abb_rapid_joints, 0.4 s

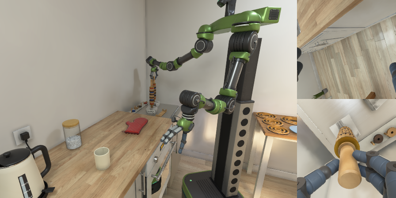R joints 58 55 50 -40 -105 -94, 381 -818 1209, 3 0 -100, 90 43 2, 16, tips 0 -16 144, 12 17 145, -12 16 146. L joints 26 14 99 0 -110 0, 583 464 1095, 61 29 -74, -66 -32 -68, 126, tips 0 75 145, 12 -74 147, -12 -74 147. Torso joints 825. Base. Camera 816 1083 1513, -18 -94 -28, -98 19 -1
T_ROB_R: MoveAbsJ [57.8,55.1,49.5,-40.0,-105.0,-93.6], vmax, fine, tool0;
T_ROB_R: g_MoveTo 15.7;
T_ROB_R: Set_thumb [0.0,-16.2,143.6];
T_ROB_R: Set_index [11.5,17.0,145.5];
T_ROB_R: Set_middle [-11.5,16.2,145.7];
T_ROB_L: MoveAbsJ [26.0,13.9,98.6,0.2,-109.8,-0.1], vmax, fine, tool0;
T_ROB_L: g_MoveTo 126.1;
T_ROB_L: Set_thumb [0.0,75.2,145.4];
T_ROB_L: Set_index [11.5,-74.1,146.5];
T_ROB_L: Set_middle [-11.5,-74.1,146.5];
Set_torso [825.4];
Set_base [0.0,0.0,0.0];

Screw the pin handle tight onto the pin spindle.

T_ROB_R: MoveAbsJ [57.7,56.5,47.0,-41.3,-107.8,-89.4], vmax, fine, tool0;
T_ROB_R: g_MoveTo 20.4;
T_ROB_R: Set_thumb [0.0,-19.1,143.9];
T_ROB_R: Set_index [11.5,19.9,145.6];
T_ROB_R: Set_middle [-11.5,17.8,145.8];
T_ROB_L: MoveAbsJ [26.0,13.9,98.7,0.2,-109.9,-0.1], vmax, fine, tool0;
